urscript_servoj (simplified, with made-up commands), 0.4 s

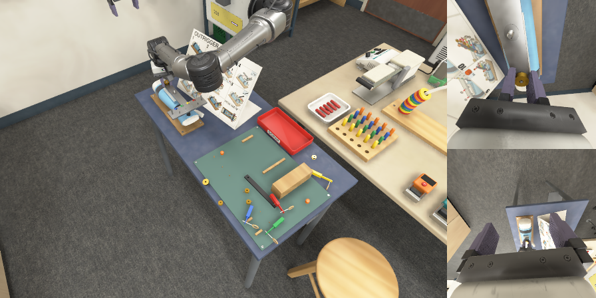R joints 132 74 -122 127 -76 91 -41, 380 -360 341, 0 0 -100, -100 -1 0, 94. L joints 83 12 -102 106 80 -78 162, 403 -44 139, -1 -2 -100, 91 -42 0, 23. Torso joints 360. Base. Camera 817 871 927, -38 -46 -80, -77 64 -1
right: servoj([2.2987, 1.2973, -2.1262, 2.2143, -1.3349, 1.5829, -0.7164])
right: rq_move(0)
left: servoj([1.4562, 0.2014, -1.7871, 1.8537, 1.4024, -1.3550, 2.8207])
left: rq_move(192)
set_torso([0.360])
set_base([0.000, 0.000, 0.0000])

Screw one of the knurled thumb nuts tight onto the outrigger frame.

right: servoj([2.3005, 1.2968, -2.1249, 2.2148, -1.3321, 1.5846, -0.7153])
left: servoj([1.4846, 0.1991, -1.8155, 1.8599, 1.4226, -1.3237, 2.3300])
left: rq_move(255)
set_torso([0.359])
